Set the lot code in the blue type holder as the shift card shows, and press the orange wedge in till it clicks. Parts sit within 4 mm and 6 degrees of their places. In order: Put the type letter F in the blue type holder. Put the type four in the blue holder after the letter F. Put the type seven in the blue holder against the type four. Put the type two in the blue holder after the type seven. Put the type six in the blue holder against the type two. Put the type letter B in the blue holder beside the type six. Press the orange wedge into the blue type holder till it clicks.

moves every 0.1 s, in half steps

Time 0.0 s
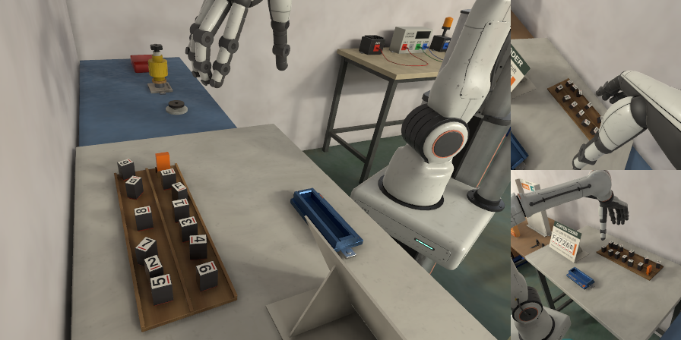C533 R500540397499600500428500431136t521485675i530648677m506649678r482650673l460647646e622494435

hold
Ri499500500m500498500
Ri497500500m500473498r500485502l500497502
Ri494500500m501437479r501441491l502469509
Ri493500499m502422446r502416458l509424494
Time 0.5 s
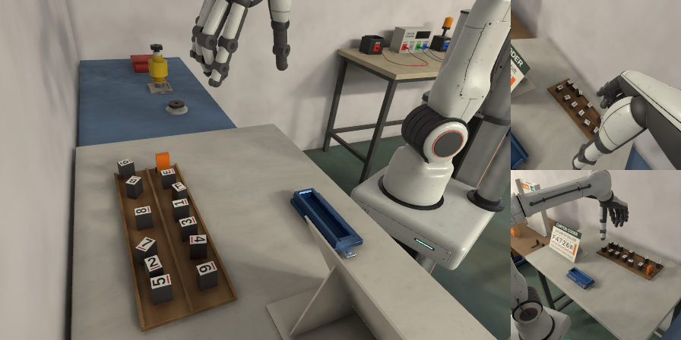C533 R500540397499600500428500431119t521485675i525648677m506601667r483609671l461627653e622494435

Rm503444439r503429424l511413455
Rm502476456r501467433l506445432
Rm501495483r501494464l502484451
Rm500498491l501501481
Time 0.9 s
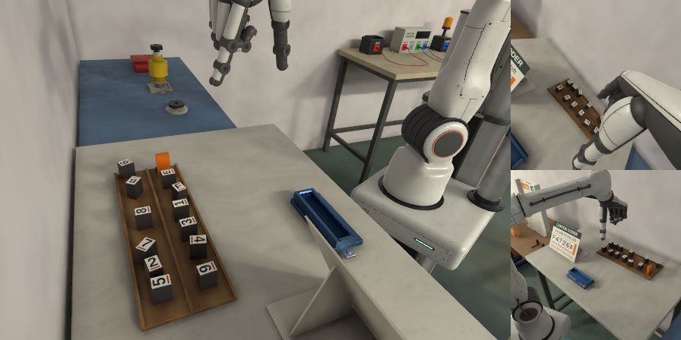C533 R500540397499600500428500431097t521484675i522643678m509562612r485557595l469554590e622494435

R500500500m500500493r501500498l501502495
Rr501500499l500502495 B498496500
Rl500501496 B492485500
B485471500
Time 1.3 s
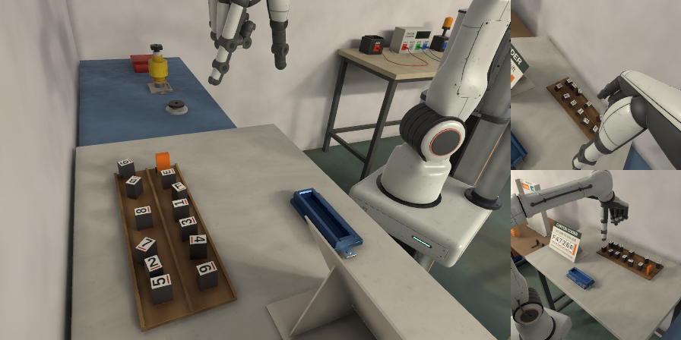C533 R499540398499600501428500431097t521484675i522643678m509562605r486557594l469556586e621494438

R499498508 B479459500
B477453499
B476453499
B479459500
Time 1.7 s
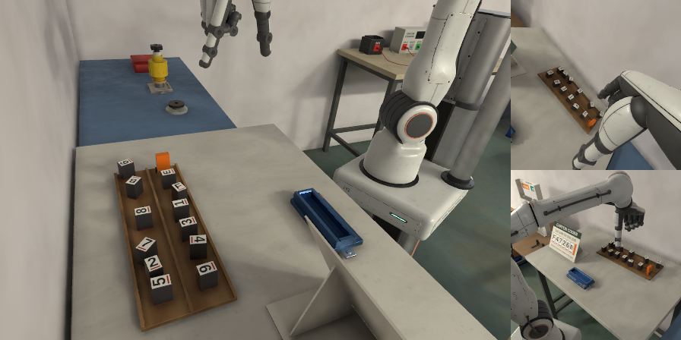C533 R492540423499600500428500431097t521484675i522643678m509562605r486557594l470556585e615494459

B484469500
B492483500
hold
hold
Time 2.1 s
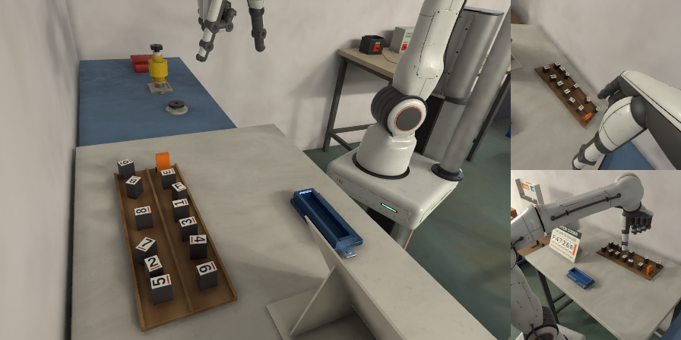C533 R490540430500600500428499431097t521484675i522643678m509562605r486557594l470556585e612494468

hold
hold
hold
hold
hold
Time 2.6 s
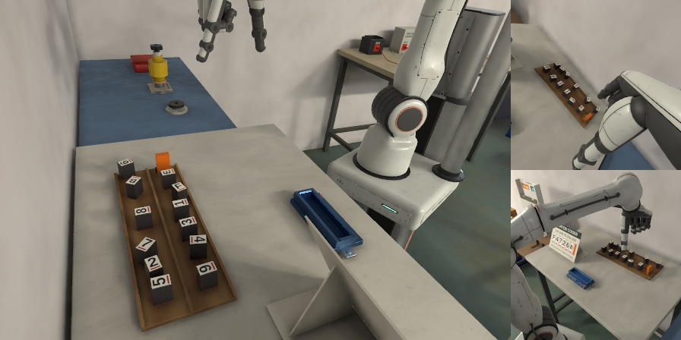C533 R490540429499600500428500431097t521484675i522643678m509562605r486557594l470556585e612494468

R500504496t500505501i499496500
R499510490t500511501i499491500
R495516484t500514501i500492500
R494520477502500502500t500513500i500494498
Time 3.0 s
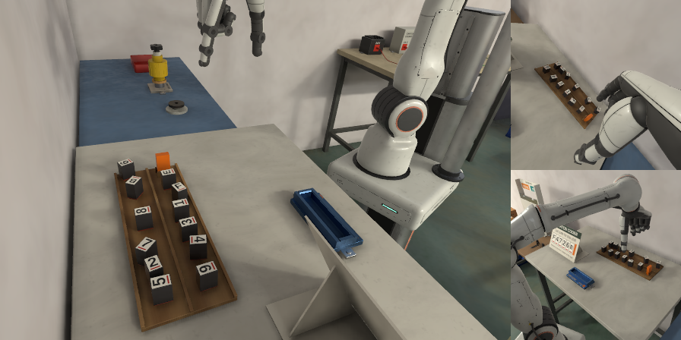C533 R490542428499600500428500431085t522492676i521635680m509562605r486557594l470556585e611494468

R496526474502502506500t500512500i500493499
R496528474501502510500t500513500i500490500
R496528474499502512500t500513500i500488500
R496528474499502514500t500512500i500488500
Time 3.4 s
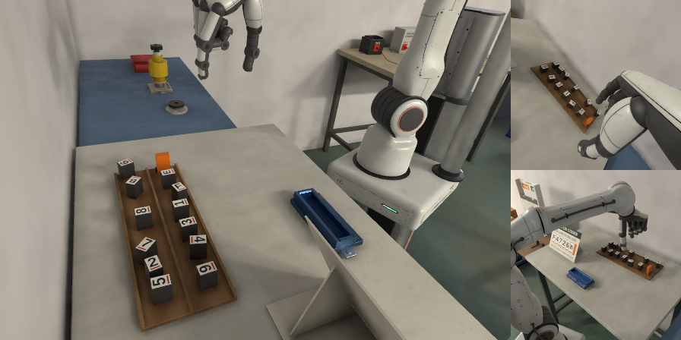C533 R488548421494600501427497432060t522511677i521623678m509562605r486557594l470556585e613494469

R496528474499502514500t500511500i500489500
R496528472497504514500t500510500i500488500
R496530474497504514500t500510500i500488500
R496530474499502514500t500509500i500495500
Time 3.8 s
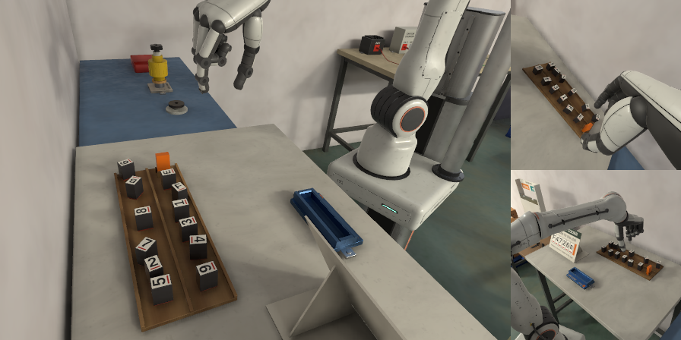C533 R486555415484599501426489433040t522524677i521608678m509562605r486557594l470556585e616494470

R496530474501502510500t500502500i500495500
R494528471503504508500t500502500
R494528471504504506500t500502500i500496500
R494530471506502504500t501515498i502485497m500500497r500501497l501500497
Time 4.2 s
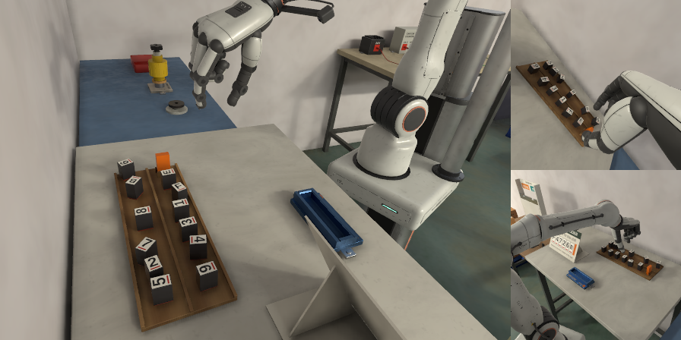C533 R485560410479598503426486435034t522527677i522604678m509562605r486557594l470556585e615494471

R492530473510502503500t500501500i500498500m500500501r500500499l500500499
R490530473510502501500t499499500i499502500m500500501
R490528473512502499500t499494501r500500502l500500501
R490528473512502497500
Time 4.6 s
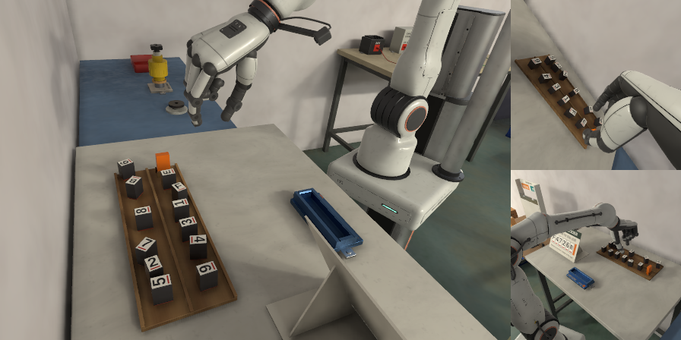C533 R483568403479597511424491435029t521531676i522601678m509562605r486557593l469556584e609494469

R490530471512502497500
R490532473512502497500
R492532475510502499500
R492530477508502501500
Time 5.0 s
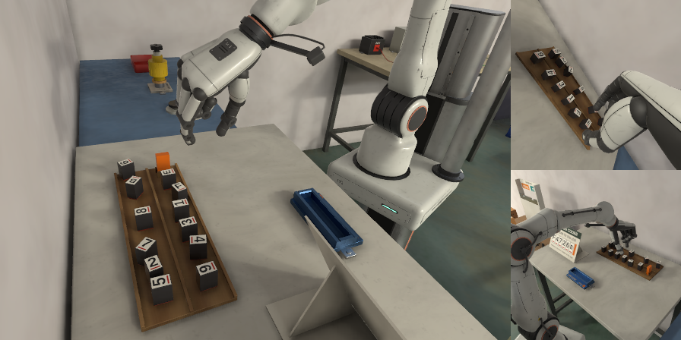C533 R481574398481596520423498436030t521530677i521602678m509562605r486557594l470556584e601494464

R491530481506502502500
R491528483
R493522489502500502500
R494514496
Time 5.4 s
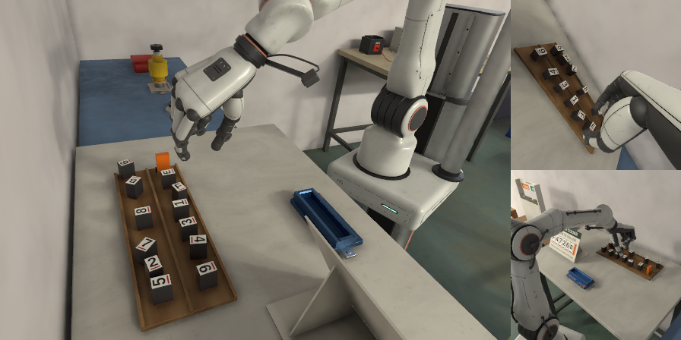C533 R478580394481595524422500437030t521530677i521602678m509562605r486557594l470556584e596494461

R498506500
hold
hold
hold
